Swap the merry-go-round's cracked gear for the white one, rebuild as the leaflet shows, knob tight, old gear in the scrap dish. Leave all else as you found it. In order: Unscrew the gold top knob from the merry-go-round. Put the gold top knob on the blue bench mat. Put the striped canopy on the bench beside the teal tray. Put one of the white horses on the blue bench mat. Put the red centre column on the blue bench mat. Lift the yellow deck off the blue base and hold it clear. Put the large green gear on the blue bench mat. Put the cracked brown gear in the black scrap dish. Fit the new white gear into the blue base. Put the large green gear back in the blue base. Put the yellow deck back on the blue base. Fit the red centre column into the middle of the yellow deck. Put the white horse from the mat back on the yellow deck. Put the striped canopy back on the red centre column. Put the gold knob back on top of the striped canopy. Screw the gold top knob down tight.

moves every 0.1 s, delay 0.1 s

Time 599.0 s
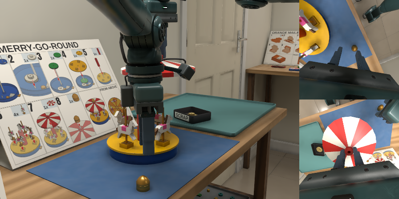C513 R505518439501600501439501421025e569475469 L498556391500600500515500401042e482473321

R484512487 L497508489500492500500
R493515495 L498505493500495500500
R498510500 L499502496500497500500
hold
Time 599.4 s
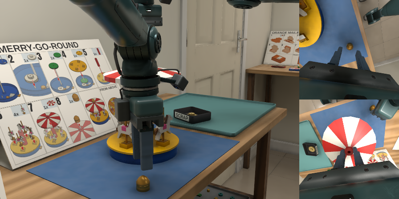C513 R495520431500600501441501419025e563477461 L496561384500600500531500405042e482474317

R500501500
hold
R500500500
hold
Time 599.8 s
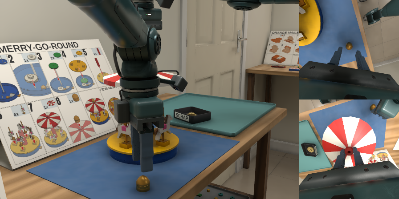C513 R495522431500600501441500419025e563477461 L496561384500600500532500405042e482474316

R500500500 L500501500
R500503501 L500508500
R500507501 L500516501
R499510501 L500521500
R499510500 L500521500
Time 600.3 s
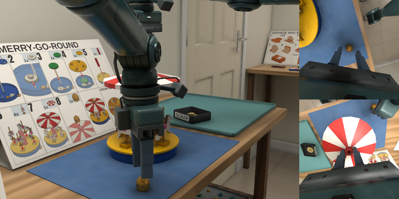C513 R495524431500600501441500419025e563478461 L496566384500600500532500405042e482476317

R500511499 L501517500
R501513500 L500512500
R501518501 L500507500
R500522500 L500503500500500500460
